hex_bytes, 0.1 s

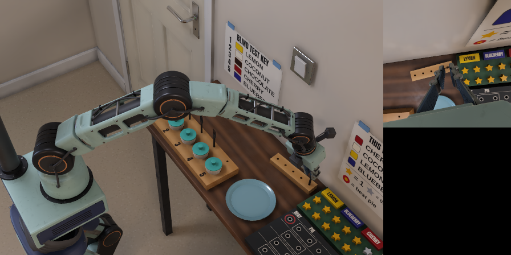R 338 1251 949, 27 94 21, 64 -1 -77, 15. Base. Camera 2164, -1 74 67, 100 2 0

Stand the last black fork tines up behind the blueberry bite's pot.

83180177D800800800EBF800800800
